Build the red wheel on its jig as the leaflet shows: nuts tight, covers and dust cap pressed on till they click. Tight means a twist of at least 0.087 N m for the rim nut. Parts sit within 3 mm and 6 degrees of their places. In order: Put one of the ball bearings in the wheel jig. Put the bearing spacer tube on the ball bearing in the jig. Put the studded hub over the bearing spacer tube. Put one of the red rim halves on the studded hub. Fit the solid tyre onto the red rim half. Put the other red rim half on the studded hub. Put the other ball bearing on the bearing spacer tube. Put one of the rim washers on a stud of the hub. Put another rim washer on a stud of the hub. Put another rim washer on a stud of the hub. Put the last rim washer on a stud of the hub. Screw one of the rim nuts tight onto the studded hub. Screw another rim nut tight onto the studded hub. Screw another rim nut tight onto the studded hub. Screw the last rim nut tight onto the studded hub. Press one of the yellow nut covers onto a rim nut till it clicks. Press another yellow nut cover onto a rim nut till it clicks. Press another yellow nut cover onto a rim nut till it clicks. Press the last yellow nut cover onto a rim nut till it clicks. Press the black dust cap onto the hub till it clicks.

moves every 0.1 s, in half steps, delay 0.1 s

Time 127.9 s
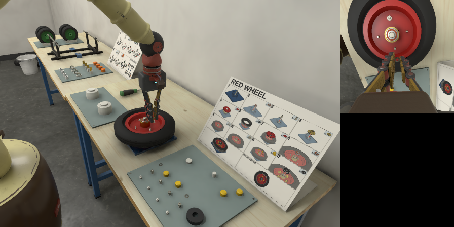C532 R485622449501600500588500547012e417487403

R499526561503486499500
R499540540503494499500
R498544518
R499538504
R499520497
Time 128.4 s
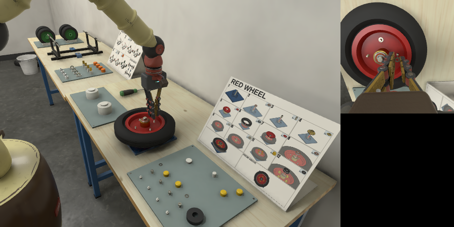C532 R485630464500600500583500556012e422494413

hold
R499496497
hold
hold
hold
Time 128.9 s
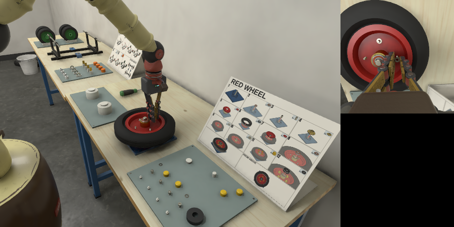C532 R486633464501600500583499556012e423496414

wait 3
R499502497
R499508497
R497510497
R499506497
R499506497
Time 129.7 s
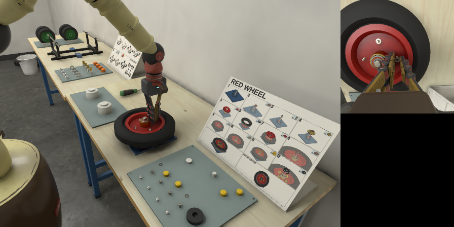C532 R486635464501600500583499556012e423496415

R499504497
hold
hold
R497498497
hold
R499496497500500500503
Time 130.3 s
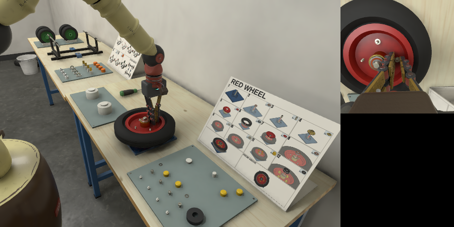C532 R486637464501600500583499556012e424497415

hold
hold
hold
hold
hold
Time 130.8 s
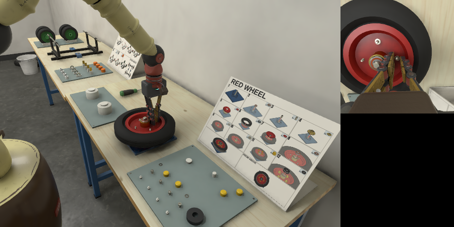C532 R486637464501600500583499556015e424497415

hold
R498474499
R499448496500500500493
R504432484
R507436469500502500500
R514454456502514501500
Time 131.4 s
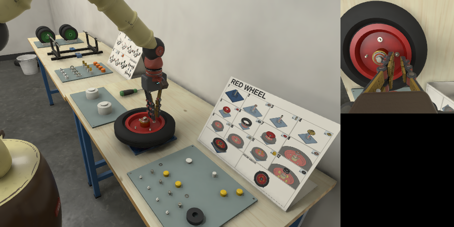C532 R486628463501600500583499556016e421493412

R518476445499528502500
R526494427499534502500
R532502411500536500500
R534504404500538500500
R535506402498538499500
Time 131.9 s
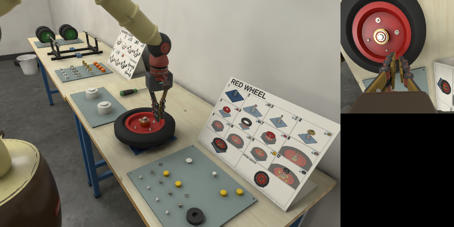C532 R492623447500600501593500536007e421489403

R533512401498538499500
R532516403498538499500
R534518404498536499500
R537520403498536499500
R535520402498538499500
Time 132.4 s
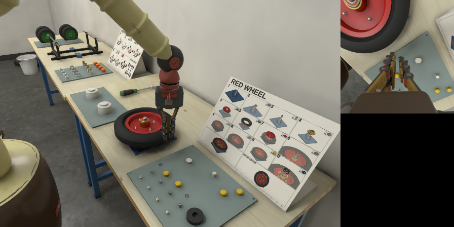C532 R502627422500600501600500502007e427490392

R535520402499538497500
R534518404499538497500
R532518405500538500500
R530518411500536500500
R528520421498534499500
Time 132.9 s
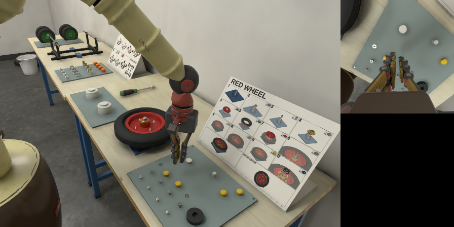C532 R512634394500600501593501464007e436495379

R522526438498526499500
R516534455498516499500
R508538473
R502538488
R499522496499500497500
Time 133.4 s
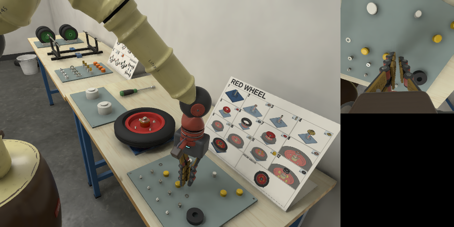C532 R517642381500600501586501449007e442500375

hold
hold
R497496501
hold
hold
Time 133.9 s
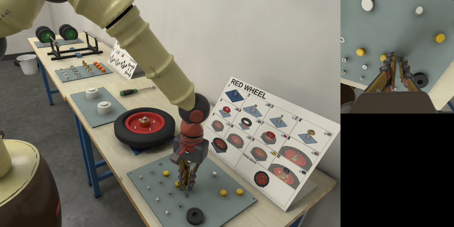C532 R517645381501600500586500449007e443501375

hold
R497498501
hold
hold
hold
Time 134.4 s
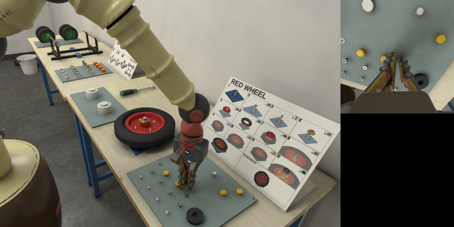C532 R517645381501600500586500449007e443501375

R499506497
R497514497
R496516499
R498510499
hold
R497500497
